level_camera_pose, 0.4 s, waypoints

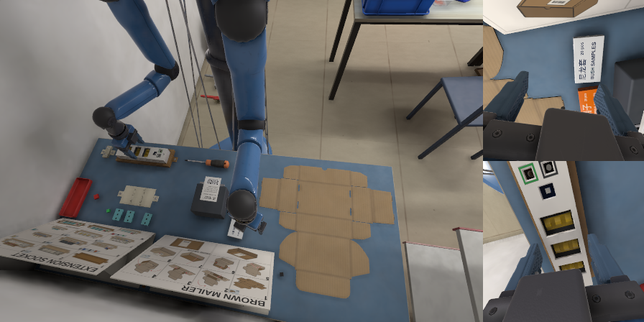R -541 847 500, 0 100 0, -25 0 -97, 66. L -60 814 169, 0 100 0, -87 0 50, 94. Base. Camera 921, -9 89 44, 99 10 0
R365712375500600500475500403066 L485703292500600500413500550094 B500500500

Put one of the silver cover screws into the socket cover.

R349711379500600500436500423057
